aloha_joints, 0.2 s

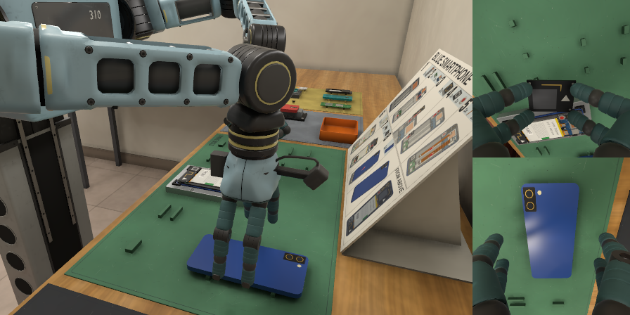R joints 93 42 -99 89 -88 83 -43, 521 -196 53, 0 0 -100, 0 -100 0, 112, tips 19 -66 131, 19 66 131, -19 66 131, -19 -66 131. L joints 108 36 -115 106 -76 71 47, 443 112 56, -4 -7 -100, 96 -29 -2, 38, tips 19 27 112, 19 -27 112, -19 -27 112, -19 27 111. Torso joints 656. Base. Camera 619 -554 349, -28 86 -42, 95 32 2
[1.877, 0.637, -2.003, 1.845, -1.325, 1.231, 0.813, 0.34, 0.019, 0.027, 0.112, 0.019, -0.027, 0.112, -0.019, -0.027, 0.112, -0.019, 0.027, 0.111, 1.622, 0.728, -1.722, 1.560, -1.534, 1.456, -0.744, 1.00, 0.019, -0.066, 0.131, 0.019, 0.066, 0.131, -0.019, 0.066, 0.131, -0.019, -0.066, 0.131, 0.656, 0.000, 0.000, 0.000]

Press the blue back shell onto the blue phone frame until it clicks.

[1.832, 0.464, -1.944, 1.754, -1.342, 1.249, 0.406, 0.21, 0.019, 0.022, 0.110, 0.019, -0.021, 0.108, -0.019, -0.021, 0.109, -0.019, 0.020, 0.109, 1.622, 0.729, -1.722, 1.561, -1.534, 1.457, -0.744, 1.00, 0.019, -0.066, 0.131, 0.019, 0.066, 0.131, -0.019, 0.066, 0.131, -0.019, -0.066, 0.131, 0.656, 0.000, 0.000, 0.000]
